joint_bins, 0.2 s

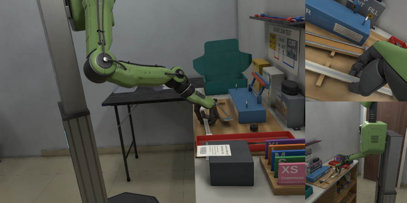R joints -25 32 102 -49 63, 348 -374 886, 7 8 -99, 77 -64 0, 14, tips 15 31 125, 24 57 126, 6 62 125, -10 40 66. Torso joints 905. Base. Camera -188 -1217 1317, 34 89 -31, 91 -39 -12

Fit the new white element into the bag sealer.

128 129 130 127 129 0 129 134 126 127 124 126 128 126 127 128 128 126 128 128 128 128
